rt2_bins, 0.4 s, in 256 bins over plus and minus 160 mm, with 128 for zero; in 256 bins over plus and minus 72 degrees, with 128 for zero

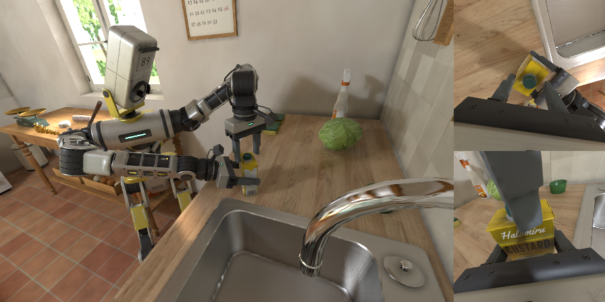R 430 342 62, 16 94 -31, 99 -17 0, 74. L 427 329 139, 0 0 -100, 20 -98 0, 59. Camera 913 117 462, -83 25 -50, 34 93 -9

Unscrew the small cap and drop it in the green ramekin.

0 128 128 128 128 128 128 90 128 128 128 128 128 128 141
